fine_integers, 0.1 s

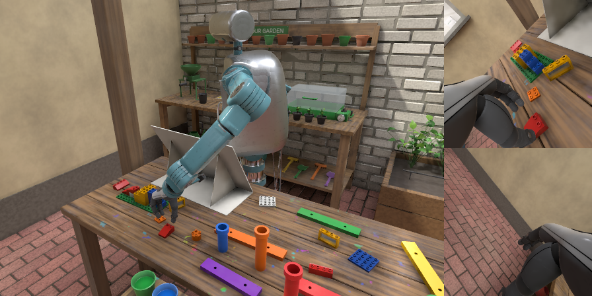R 98 -581 218, 1 -1 -100, 97 -26 1, 96, tips 15 -12 123, 21 106 124, 4 106 125. L 297 538 66, -1 0 -100, -87 49 1, 44, tips 15 -17 124, 24 -76 125, 7 -77 125. Base. Camera 34 1312 654, 8 -91 -40, -100 -8 -2
9813,-58085,21829,24860,19064,25,9600,1503,-1204,12307,2121,10565,12424,404,10633,12532,29661,53795,6568,15878,-27041,-116,4396,1498,-1743,12446,2371,-7628,12547,661,-7651,12530,0,0,0

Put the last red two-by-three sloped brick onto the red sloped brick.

9818,-58086,21820,24860,19064,24,9600,1500,-1198,12308,2123,10560,12426,403,10630,12534,29726,53710,5268,16019,-27010,-50,4418,1510,-1708,12450,2372,-7669,12564,659,-7672,12536,-5,3,0
